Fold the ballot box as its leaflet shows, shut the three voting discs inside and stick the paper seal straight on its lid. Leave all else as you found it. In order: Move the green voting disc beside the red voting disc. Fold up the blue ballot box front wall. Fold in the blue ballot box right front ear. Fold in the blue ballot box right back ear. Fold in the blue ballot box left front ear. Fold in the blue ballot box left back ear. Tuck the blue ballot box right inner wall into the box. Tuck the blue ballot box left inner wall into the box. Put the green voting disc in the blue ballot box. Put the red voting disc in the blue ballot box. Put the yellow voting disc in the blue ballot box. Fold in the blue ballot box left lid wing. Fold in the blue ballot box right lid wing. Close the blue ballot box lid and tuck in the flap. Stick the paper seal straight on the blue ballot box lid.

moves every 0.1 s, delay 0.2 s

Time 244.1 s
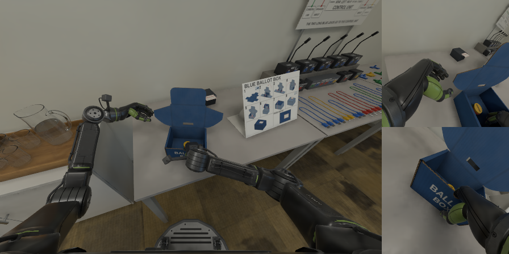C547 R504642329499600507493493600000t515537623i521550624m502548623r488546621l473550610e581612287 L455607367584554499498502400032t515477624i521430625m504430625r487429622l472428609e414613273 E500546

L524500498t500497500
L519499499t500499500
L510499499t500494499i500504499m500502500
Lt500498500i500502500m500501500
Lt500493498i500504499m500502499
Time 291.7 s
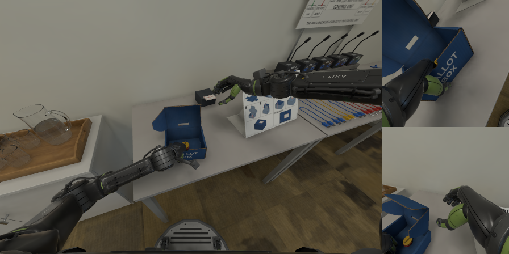C547 R534579366436576507473469591050t515515624i521579625m504579625r488580622l472582609e614525284 L494641327502600505476505403000t517460624i520446625m504451624r488454620l473451608e416613275 E500546

L499510498t499486495i500506498
L499511498t499488496i500505499r499498501
Lt499489496i500504499m499500500
Lt499490497i500503499
Lt499491497i500502499
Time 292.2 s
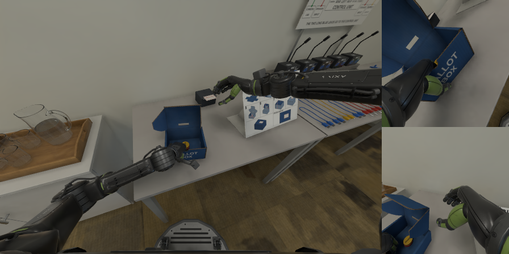C547 R534579367436576507473469591050t515515624i521579625m504579625r488580622l472582609e614525284 L494641327502600506476506403000t517462625i521447625m505451624r488451621l473450609e416613276 E500546

Lm500499500
Lt499492498
Lt499488496i500503499m501500500r500501500
Lt501476489i500510496m501504498r501502499l500501500
Lt503463480i499517492m501508496r501504498
Lt504459476i499520491m500509496r501504498l500502499
Li498520490l500501499
L499511498
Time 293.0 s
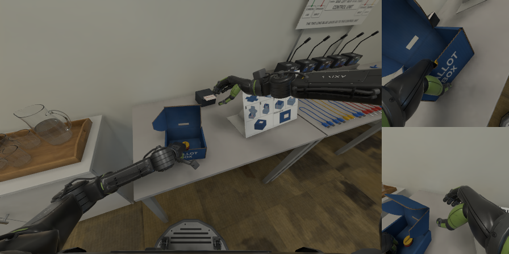C547 R534579367436576507473469591050t515515624i521579625m504579625r488580622l472582609e614525284 L494641327502600506476506403000t518461624i521447624m505452623r488454620l473451609e416613276 E500546

Lm502507496
hold
R498499501501500500500
R494497503503500500500 L499511498498501501500
R489494506506499499500
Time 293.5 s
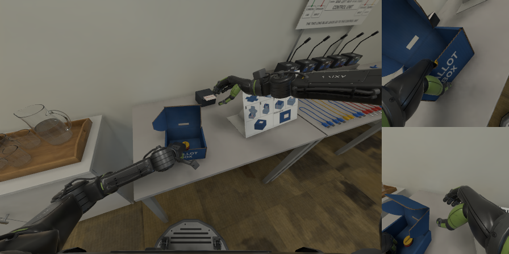C547 R534579367436576507473469591050t515515624i521579625m504579625r488580622l472582609e614526285 L494641327502600506476506403000t518460624i521447624m503453623r489456619l473452608e416613276 E500546

R482490508508498499500
R477487511510498499500
R471484512512498498500
R467482513514499497500
R463480513516499497500e484507517
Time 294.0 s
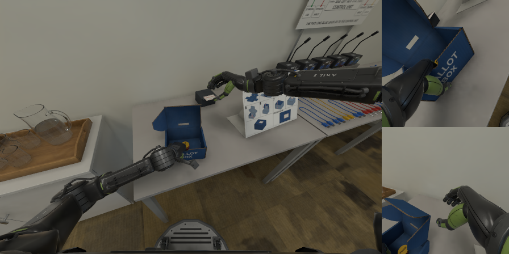C547 R527575370436576514471459586050t515515624i521579625m504579625r488580622l472582609e612527288 L494641327502600505476506403000t518460624i521447624m504453623r489456619l473452608e416613276 E500546

R460479512516499497500e483513519
R458480510515500497500e481515520
R458481508514502496500e480517520
R458482506512502496500e477520521
R460484505509503495500e476523520
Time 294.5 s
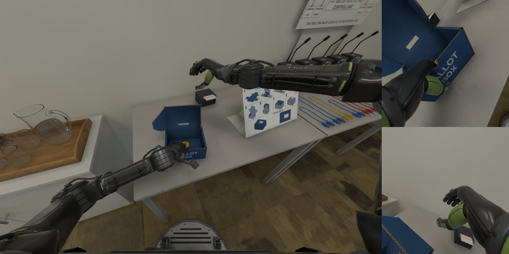C547 R505563378441572536466438570050t515515624i521579625m504579625r488580622l472582609e600533299 L494641327502600505476506403000t518460624i521447624m504453623r489456619l473452608e416613276 E500546

R464486504506505494500e474525519
R471489505501507494500e471525518
R481494507495510494500e470526516
R491500508488512495500e471525513
R500507506483513496500e473521510
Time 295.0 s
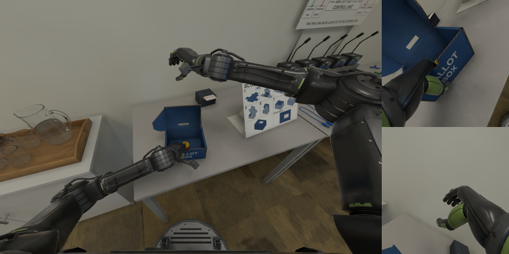C547 R487557380451573547465434567050t515515624i521579625m504579625r488580622l472582609e588542307 L494641327502600505476506403000t518460624i521447624m504453623r489456619l473452608e416613276 E500546

R506512503480513496500e474519508
R510515499477512497500e477515506
R511518494476510497500e480514504
R510519490476508497500e481511503
R509519486477507497500e483510502
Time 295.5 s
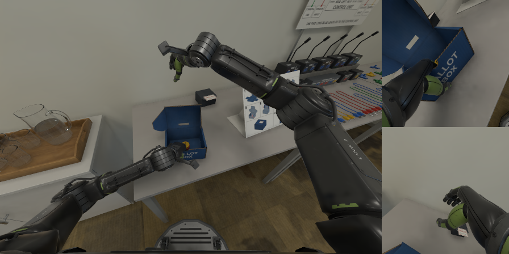C547 R488563381467591525480467592050t515515624i521579625m504579625r488580622l472582609e572555313 L494641327502600505476506403000t518460624i521447624m504453623r489456619l473452608e417613276 E500546

R508516484478505497500e485509501
R507515483480503497500e486508501
R505513484483501498500e489509500
R504508486486500499500e491506500 L500510498
R503507489489500499500e493504500
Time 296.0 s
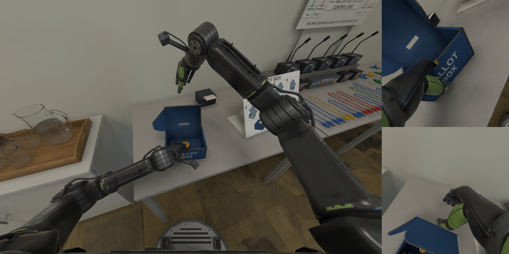C547 R493572371473596490488507599050t515515624i521579625m504579625r488580622l472582609e565560313 L494641327502600505476506403000t518460624i522447624m504453623r489456619l473452608e417613276 E500546

R502504492493500499500e494501501
R502501495497500499500
hold
R501499500
hold
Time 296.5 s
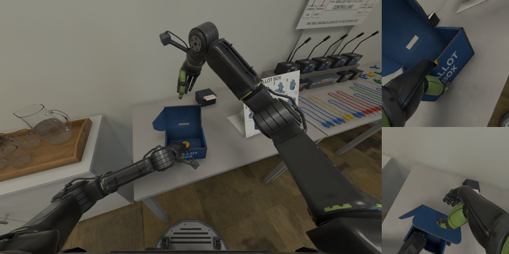C547 R494575366475594476489522597050t515515624i521579625m504579625r488580622l472582609e563561313 L494641327502600505476506403000t518460624i522447624m504453623r489456619l473452608e417613276 E500546

hold
hold
hold
R502499500
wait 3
R501509498493499499500t500493500i500507500m500507500r500507500l500506500
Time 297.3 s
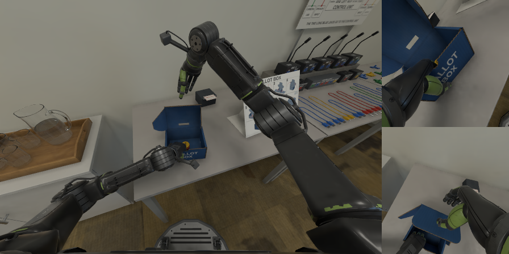C547 R494575366475594476489521597050t515515624i521579625m504579625r488580622l472582609e563561313 L494641327502600505476506403000t518460624i522447624m504453623r489456619l473452608e417613276 E500546

R501518496486499499500
R500522495482499498500t500494500e489494500
R500521495483499498500t500496500i500503500m500504500r500504500l500503500e489493500
R502518494t500497500e498504500
R502518492500500500500t499500500i500499500m500499500r500499500l501500500e509516499
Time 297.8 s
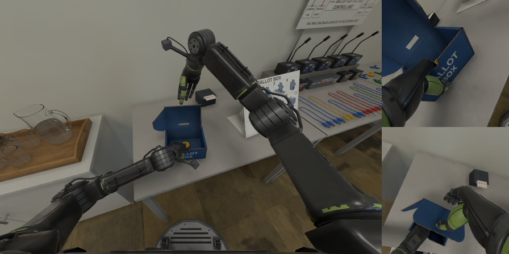C547 R494583363478587455488544589064t515507624i521586625m504587625r488587622l472589609e558560313 L494641327502600505476506403000t518460624i522447624m504453623r489456619l473452608e417613275 E500546

R502518492504501500500t500502500i500499500m500498500r500498500e515518498
R502517493t500506500i500494500m500495500r500495500l500495500
R502516495495500500500i500494500m500495500r500495500l500495500
R501515497488500499500m500495500r500495500l500496500
R500513498t499500500i500499500m500500501l500498500
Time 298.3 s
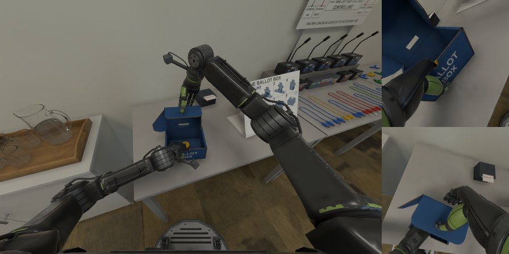C547 R495592360478586454489545589059t516508624i521582625m504583625r488584622l473585609e562567313 L494641327502600505476506403000t518460624i522447624m504453623r489456619l473452608e416613276 E500546

R500510497499500500500t500505500i500498500m499500500r500495500l500495500
Rt500508500i500497500m500499500
R501502499m500499499
Rt500508500i500497500m500497500r500497500l500497500
Rt500507500i500497500m500497500r500499500l500497500
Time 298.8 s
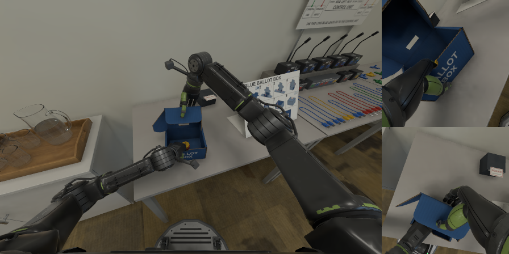C547 R495596358479583448489551585053t515512624i521578625m504581625r488578622l473579609e561568313 L494641327502600505476506403000t518460624i522447624m504453623r489456619l473452608e417613276 E500546

Rt500507499i500497500m500497500l500497500
R501500500i500497500m500498500r500499500l500498500
Rt500507499
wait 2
L500500498499500501500t501478491i499511496m501503498
L499500497t500501500i500501500m500501500
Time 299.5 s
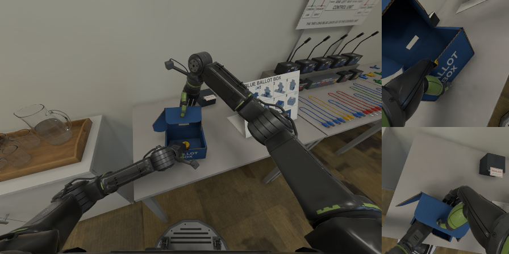C547 R495596358479583448489551585048t515514624i521576625m504579625r488578622l473576609e561568313 L494641327502600505476506403000t518460624i522447624m504453623r489456619l473452608e417613276 E500546

L500500498t500503500i500499499m500499499r500498500l500498500
Ri500499500 Lt500504500i500496500m499497500r500495500l499496500
Lt499510500i500489500m499487501r500488501l499488501
Lt497515500i500482500m500483500r500484502l499480501
Lt497511500i500481500m501485501r499481502l500484501
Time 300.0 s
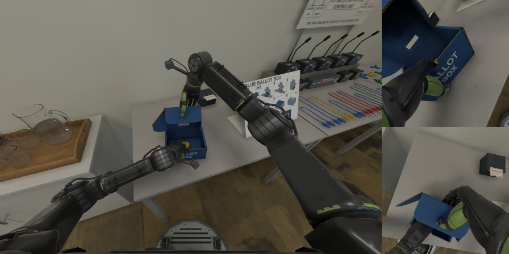C547 R495596358479583448489551585048t516513624i521575625m504578625r488578622l473576609e561568312 L494641326502600504476505403003t519464624i522443625m503449624r489452619l472449608e417613275 E500546

Lt498505500i499485500m501491501l500491500
Lt499501500i499500500r499492501l501495500
L500498499500499500500t499500500i499506500
Rt499507500 L500491498501493501500m500498500
L501483498503486501500i500504501
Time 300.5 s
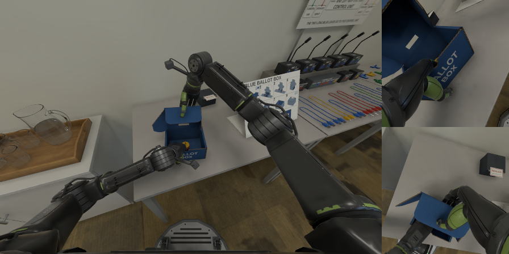C547 R495596358479583448489551585048t516513624i521576625m504578625r488578622l473576609e561568312 L494641326501600504477504403032t516476624i521427625m504432625r487431622l472429609e417613275 E500546

L502477498504482500500
L502475497505482500500
L502473495507490501500
L502471493511499501500
L502469491513504500500e495492507
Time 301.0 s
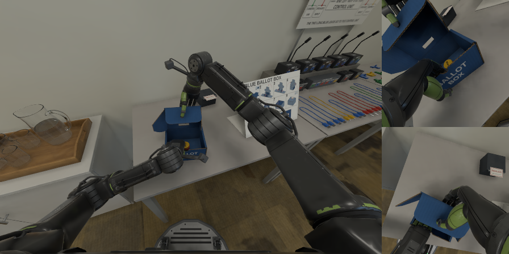C547 R495596358479583448489551585048t515513625i521575625m504578625r488578622l473576609e561568312 L494630325499599512502512401031t515476624i521431626m504430625r487431622l472428609e426615279 E500546

L502466490513507499500t500495500i500505500m500505500r500505500l500505500
L504464492509506498500
L506462496505503497500
L509458504502500494500t500494499i500505499r500501500
L509455511499499492500t500499500i500500499m500501500
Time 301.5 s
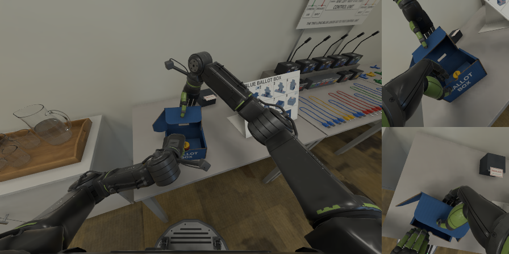C547 R495596358479583448489551585048t515513625i521576625m504578625r488578622l473576609e561568312 L496611322503595530495530405021t515472624i521436626m504435625r487435622l472433609e426611284 E500546

L505456517498498492500i500499500e517483522
L500459520498498492500e510481520
L490466522499498492500e498486511
L478474523499498492500
L466483524499499492500
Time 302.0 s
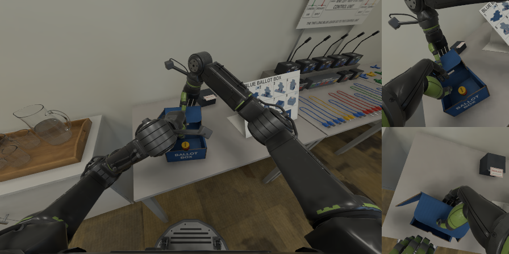C547 R495596358479583448489551585048t516513625i521575625m504578625r488578622l473576609e561568312 L496590331516595528502528404020t515470624i521435626m504436625r487435622l472433609e433603293 E500546

L459490525499499493500
L454494525499498493500
Rt499507499 L451496524499498493500
L451497524499498493500
L452497525500498493500
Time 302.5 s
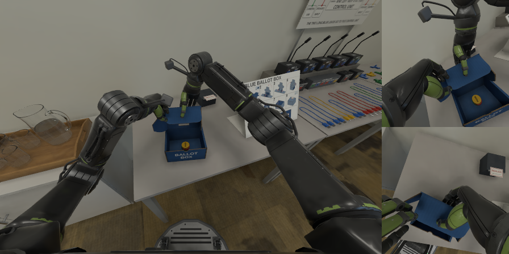C547 R495596358479583448489551585048t515513625i521575625m504578625r488578622l473576609e561568312 L475585345529592526508525403020t515470624i521435626m504436625r487435622l472433609e417603286 E500546

L453497524500498493500
L457499521499498492500
L465504516499498491500
L475509511498498490500
L488516504497497487500
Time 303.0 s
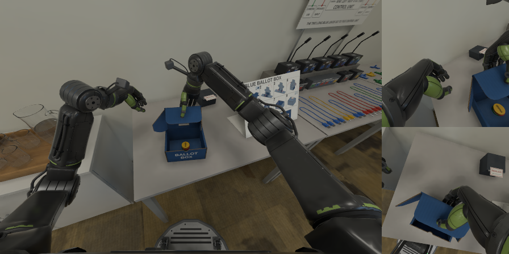C547 R495596358479583448489551585048t515513624i521575625m504578625r488578622l473576609e561568312 L453584356540588526514522403020t515470624i521435626m504436625r487435622l472433609e407603279 E500546

L499522498497496484500
L508526493497496482500
L513528490497496482500
L515530489497496482500
Rr500498499 L514528489497496484500
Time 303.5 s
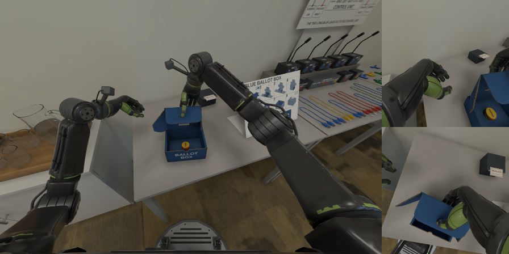C547 R495596358479583448489551585048t515513624i521575625m504578625r488578622l473576609e561568312 L451595356562575524524511404020t515470624i521435626m504436625r487435622l472433609e408611269 E500546

L509517493498497490500
hold
Rr500499500
L501499499
hold
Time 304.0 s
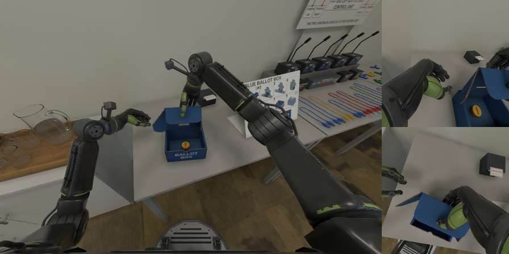C547 R495596358479583448489551585048t515513624i521575625m504578625r488578621l473576609e561568312 L455604353574563525531503405020t515470624i521435626m504436625r487435622l472433609e415621258 E500546

hold
L502499499
L503499499
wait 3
L509498497500501499500
L518498495501501499500
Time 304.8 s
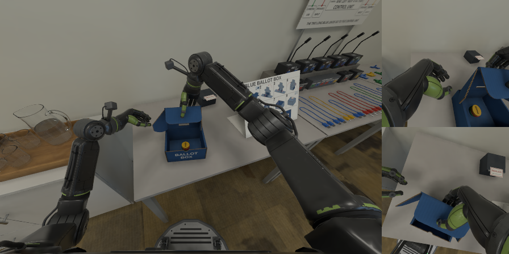C547 R495596358479583448489551585048t515513624i521575625m504578625r488578621l473576609e561568312 L456604353574563525531503405020t515470624i521435626m504436625r487435622l472433609e415621258 E500546

L522498493501501499500
L521499493
L520499493501501500500
L521499492
L521498493
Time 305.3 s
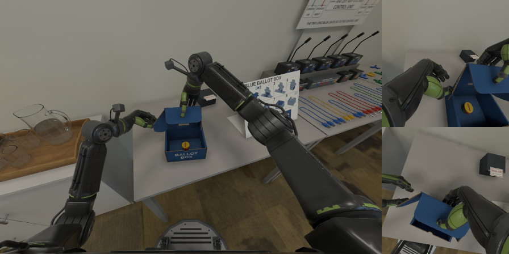C547 R495596358479583448489551585048t515513624i521575625m504578625r488578621l473576609e561568312 L465603351575561525529503404020t515470624i521435626m504436625r487435622l472433609e419623258 E500546

R501500498502500500500 L520499494t500501500
R502501493507500501500 L514502493
R502502487512500501500 L507506491
R503503483515500501500 L503507490
R503504483515500502500 L502508491t500502501
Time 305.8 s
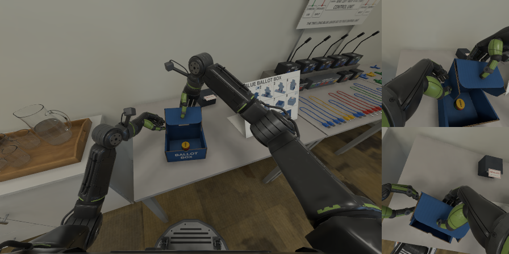C547 R495597356478587456489543590048t515513624i521575625m504578625r488578621l473576609e566572311 L473605347575561525529504404019t515470624i521435626m504436625r487435622l472433609e424626256 E500546

R503505484515500502500 L501509491
R503506484515500502500 L501509492
R503507484515500501500 L502509493
R503508484515500501500i499498500 L502510493t501501500
R503509485515500502500 L502510493
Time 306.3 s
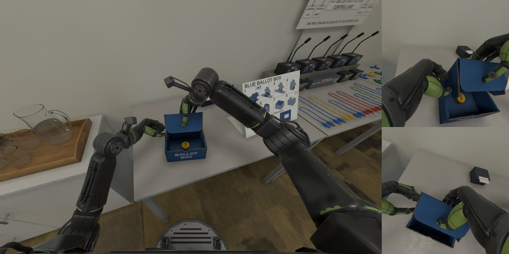C547 R496599349475595482488516598048t515513624i521575625m504578625r488578621l473576609e577580308 L474610343575561525529504404021t514471625i521435626m504436625r487435622l472433609e424628250 E500546

R503510486515500502500 L500509494
R503511486515500501500 L491502496t501501500
R503512487515500501500 L480495496t501506500i500495500m500494501r500494500l500495500
R502513487515500502500e513514488 L473489494501502502500t501511499i500490499m500490500r500490500l500490500
R502514488515500502500 L469487491503504505500t500508500i500491500
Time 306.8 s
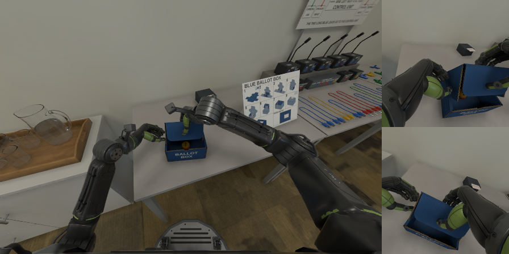C547 R497603343472596506487490599048t515514624i520575626m504578625r488578621l473576609e584586303 L471613340575561525529504404022t515472625i521435626m504436625r487435622l472433609e423629246 E500546

R502514489515500502500 L466486488504506508500
R501514489515500501500t500508499i500496499m500497499l500497500 L465486486504507510500
R502515490515500501500 L465485485505508510500
R502516491515500502500 L467486485505508509500e474482486
R502516491515500502500e508518483 L480490491503505506500
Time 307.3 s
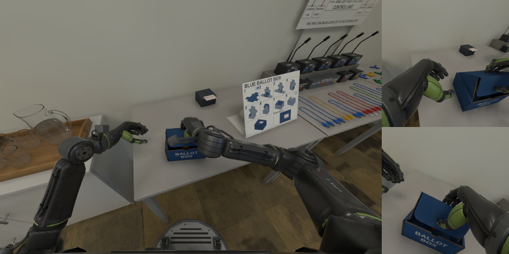C547 R497609339469589533488462592048t515514624i520575625m504578625r487578621l473574609e590595297 L454607334569569522519512403040t515481625i521426626m504426625r487425622l472423609e407621241 E500546

R502516492514500502500t500506500i500497500m500498500e506515485 L494496497
R502509493503500501500t500502500i500499500m500499500r500499500
R502502495491500499500t500498500i500501500m500501500r500501500l500501500
R502496496485500499500t500496500i500504500m500503500r500504500l500504500
R502496495483500499500t500496500i500504500m500503500r500504500l500505500
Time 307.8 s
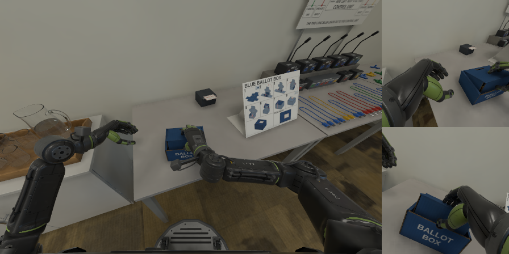C547 R498614335467583545489450586049t515513624i521576625m504579625r487579622l473573609e593601291 L446603331565573520512517402040t515481625i521426626m504426625r487425622l472423609e400616237 E500546

R502496494483501498500t500498500
R502497494484500498500t500497500i500506500m500502500r500503500l500506500
R502501494485500499500m500502500r500503500l500510500
R502505494486500499500t500499500l500505500
R501508494489500499500l500504500
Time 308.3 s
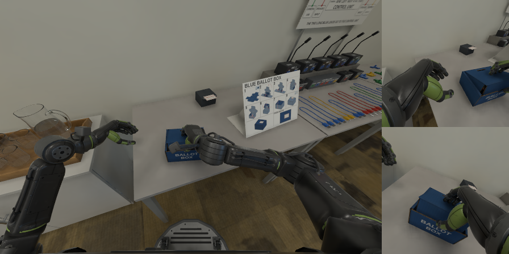C547 R499614332470594518488477597060t515509624i521583625m504586625r488585622l473583609e590597295 L446604331565573520512517402040t515481625i521426626m504426625r487425622l472423609e400616237 E500546

R501509494492500499500
R501510495493500499500m500498500e500499500
R501510496493500499500r500498500
R501506498495500500500m500498500r500497500
Rm500499500
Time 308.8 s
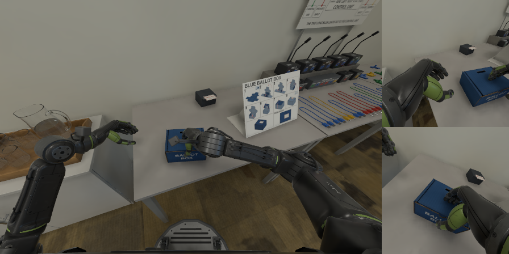C547 R499619329472596503488494599061t515509624i521584625m504585625r488587621l473587609e590597295 L446604331565573520512517402040t515481625i521426626m504426625r487425622l472423609e400616237 E500546

Rr500496501
hold
Rr499495501
R501503498
Rr499495500
R501504498r499494500
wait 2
R501499499499500500500r499493500
R501499498
